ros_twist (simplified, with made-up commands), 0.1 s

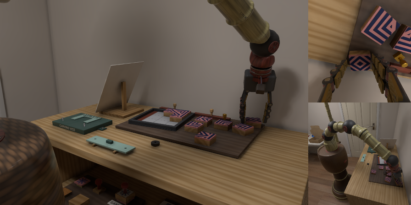R 884 -134 48, 31 17 -93, -47 88 0, 61. Base. Camera 14 -480 319, 70 68 -24, 69 -72 -1

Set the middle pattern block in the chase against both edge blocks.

twist: {linear: {x: 0.005, y: -0.001, z: -0.002}, angular: {x: -0.04, y: -0.05, z: 0.00}}
gripper: {position: 0.044}
cmd_vel: {linear: {x: 0.000, y: 0.000}, angular: {z: 0.00}}
